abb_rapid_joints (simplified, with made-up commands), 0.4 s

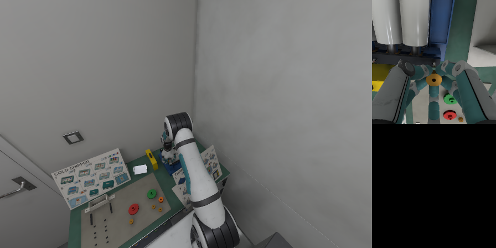R joints 10 51 93 1 35 -141, 621 -99 171, 0 1 -100, -65 76 0, 19, tips 0 -18 146, 18 -6 146, 11 14 146, -11 14 146, -17 -5 146. Torso joints 872. Base. Camera 16 137 1033, 67 -44 -60, -55 -83 0
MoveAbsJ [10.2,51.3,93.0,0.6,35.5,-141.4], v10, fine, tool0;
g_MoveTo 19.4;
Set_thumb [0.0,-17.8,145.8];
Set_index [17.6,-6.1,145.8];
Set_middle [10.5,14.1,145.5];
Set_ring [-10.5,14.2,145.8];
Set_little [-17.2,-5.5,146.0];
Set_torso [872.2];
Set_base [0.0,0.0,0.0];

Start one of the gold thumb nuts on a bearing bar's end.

MoveAbsJ [10.8,51.5,93.1,0.0,34.9,-142.2], v20, fine, tool0;
g_MoveTo 4.2;
Set_thumb [0.0,-10.4,141.8];
Set_index [6.3,-2.9,139.7];
Set_middle [3.3,5.9,139.6];
Set_ring [-2.6,6.0,139.7];
Set_little [-5.1,-3.3,139.9];
Set_base [-0.1,0.1,0.0];
